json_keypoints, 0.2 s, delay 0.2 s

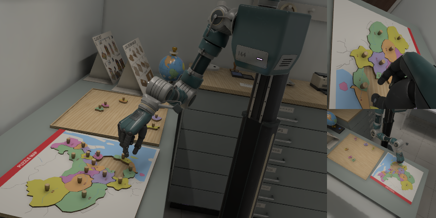R 518 -61 75, 2 -1 -100, 99 15 2, 9, tips 15 30 124, 15 64 125, 7 43 71, -10 40 61, -21 38 56. Base. Camera 1081 677 564, -63 -70 -33, -76 63 14
{"arm": {"points": [514.9, -59.5, 194.6, 503.8, -63.5, 74.3, 531.9, -59.2, 74.9], "thumb": [15.3, 30.1, 123.8], "index": [15.2, 64.4, 125.3], "middle": [6.8, 42.9, 70.6], "ring": [-9.7, 39.8, 61.4], "little": [-21.1, 38.3, 55.7]}, "base": [0.0, 0.0, 0.000]}

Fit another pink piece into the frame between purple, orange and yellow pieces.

{"arm": {"points": [475.9, -157.8, 195.1, 463.7, -161.9, 74.9, 493.7, -157.3, 75.5], "thumb": [15.3, 29.2, 124.2], "index": [15.1, 64.3, 125.3], "middle": [5.8, 43.4, 73.9], "ring": [-9.7, 38.9, 63.9], "little": [-21.2, 38.1, 58.7]}}
